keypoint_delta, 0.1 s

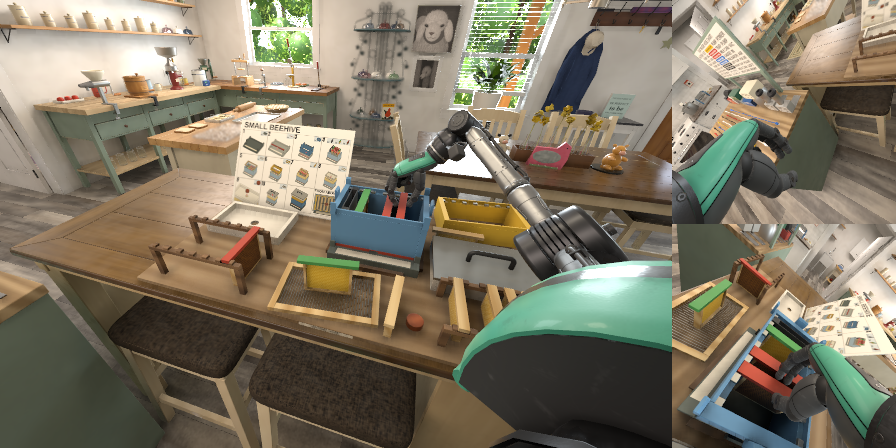R 184 338 620, 0 100 0, -96 0 29, 19, tips 15 29 124, 24 63 125, 6 63 125, -10 43 56, -22 42 51. L -523 147 -34, 0 100 0, 59 0 -81, 25, tips 15 -26 125, 24 -67 126, 7 -67 126, -10 -40 66, -21 -39 59. Base. Head -36 32. Camera 1419, 1 56 83, 100 -2 0

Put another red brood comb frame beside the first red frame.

R500500500505500498496500501t500498500i500502500m500502500r500499502l500499501 L500500500502500496497500504t500500500i500500500m500500500r500500499l501500500 B500500500
